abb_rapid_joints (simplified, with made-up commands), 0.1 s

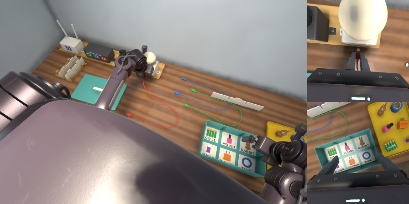R joints -16 -2 2 126 -1 -89 -2, 425 -230 168, 34 0 -94, 0 -100 0, 110. L joints 5 12 17 84 -30 -69 29, 531 384 57, 33 9 -94, 25 -97 0, 12. Torso joints 795. Base. Head 34 62. Camera 107 37 747, 39 27 -88, 56 -83 0
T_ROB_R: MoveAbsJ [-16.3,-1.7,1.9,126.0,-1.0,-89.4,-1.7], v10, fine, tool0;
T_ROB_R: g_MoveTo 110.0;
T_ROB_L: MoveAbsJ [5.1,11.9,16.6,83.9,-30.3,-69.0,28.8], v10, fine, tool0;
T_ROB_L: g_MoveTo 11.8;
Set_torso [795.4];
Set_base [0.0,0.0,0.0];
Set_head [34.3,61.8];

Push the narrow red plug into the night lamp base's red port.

T_ROB_L: MoveAbsJ [6.4,12.4,16.2,82.3,-30.0,-68.8,28.6], v80, fine, tool0;
T_ROB_L: g_MoveTo 0.0;
Set_base [0.0,-0.1,0.0];
Set_head [34.2,61.8];
